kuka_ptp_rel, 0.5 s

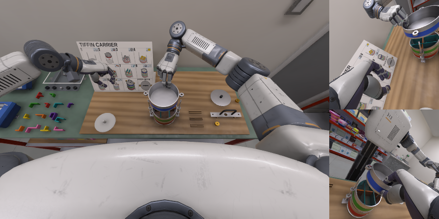R joints 72 13 -73 63 126 -110 -95, 462 -17 226, -35 10 -93, -85 39 36, 0, tips 14 42 123, 24 53 125, 6 55 125, -10 43 56, -22 42 51. L joints 67 79 -70 122 87 -53 -3, 466 271 234, 0 0 -100, -71 70 0, 21, tips 15 -29 124, 23 -64 125, 6 -65 125, -10 -40 66, -21 -39 59. Torso joints 807. Base. Head 0 63. Camera 113 0 648, 45 0 -89, 0 -100 0

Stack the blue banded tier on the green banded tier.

R: PTP_REL {A1 0.44, A2 -1.55, A3 -6.66, A4 -4.71, A5 2.23, A6 0.23, A7 -7.19}
L: PTP_REL {A1 0.02, A2 -0.05, A3 0.00, A4 0.01, A5 -0.05, A6 -0.03, A7 0.06}
